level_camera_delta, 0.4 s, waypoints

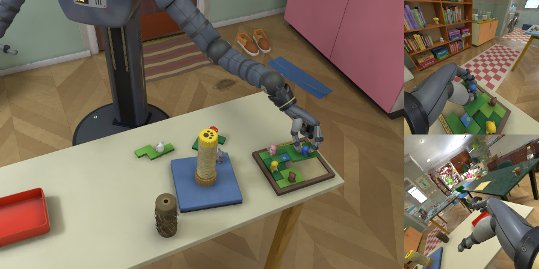R -536 691 909, 82 30 -49, -49 -9 -87, 96, tips 15 -12 123, 21 106 124, 4 106 125, -13 107 122, -28 104 102. L 345 919 821, 1 78 -63, -99 9 10, 17, tips 14 -31 124, 24 -61 125, 6 -65 126, -10 -43 56, -22 -42 51. Base. Camera 1022, 3 73 69, 100 -4 0

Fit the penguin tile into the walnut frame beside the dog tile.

R500500500 L544525476500496499485t499490497i499502499m500508496r500500500l500500500 B500500500
